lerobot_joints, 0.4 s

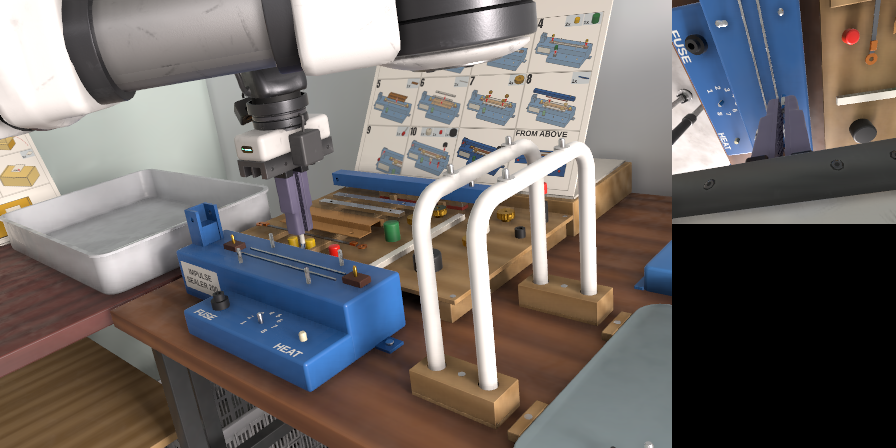R joints 60 91 -93 127 -91 87 -19, 624 24 87, 0 1 -100, 100 -6 0, 4. Torso joints 658. Base. Camera 113 -474 328, 71 62 -33, 60 -78 -15
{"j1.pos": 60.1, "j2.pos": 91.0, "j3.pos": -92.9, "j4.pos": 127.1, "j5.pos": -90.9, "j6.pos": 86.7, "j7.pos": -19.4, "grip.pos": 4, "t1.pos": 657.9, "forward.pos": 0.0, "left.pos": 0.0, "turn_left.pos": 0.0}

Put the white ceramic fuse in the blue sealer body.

{"j1.pos": 54.0, "j2.pos": 90.5, "j3.pos": -94.8, "j4.pos": 138.2, "j5.pos": -93.1, "j6.pos": 85.9, "j7.pos": -2.1, "grip.pos": 0, "t1.pos": 657.7, "forward.pos": 0.0, "left.pos": -0.1, "turn_left.pos": 0.0}
